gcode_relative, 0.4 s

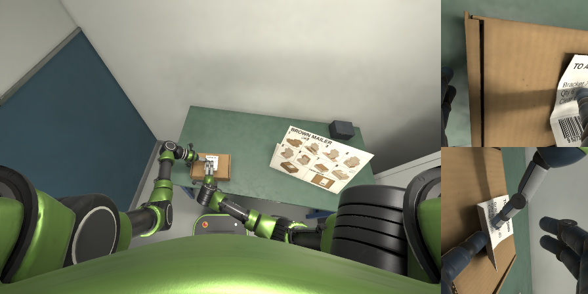R 423 60 123, 94 -2 -34, 34 -5 94, 58, tips 0 -39 145, 12 35 146, -12 36 146. L 471 134 58, 4 -30 -95, -6 -95 30, 126, tips 0 79 144, 12 -74 147, -12 -74 147. Base. Head 0 62. Camera 96 1 981, 47 0 -88, 0 -100 0

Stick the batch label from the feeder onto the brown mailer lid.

T1 G91 G1 X-3.3 Y0.4 Z0.1 A0.0 B0.0 C0.0 S54.2
T1 M100 (thumb) 0.0 1.2 0.1
T2 G91 G1 X0.0 Y0.0 Z0.0 A0.0 B0.0 C0.0 S120.4
T2 M100 (thumb) 0.0 -3.3 1.5
